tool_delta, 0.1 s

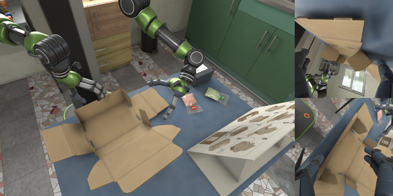R -209 533 445, 58 81 -4, 80 -58 -14, 100, tips 0 -59 145, 12 58 146, -12 58 146. L 57 574 471, -80 57 -19, 35 17 -92, 126, tips 0 89 137, 12 -88 138, -12 -88 138. Base. Camera 640, 2 77 64, 100 -3 0

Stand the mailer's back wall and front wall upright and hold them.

R500510506492526437499t500500501i500500501m500499500 L500500500t500500500i500500500m500500500 B500500500
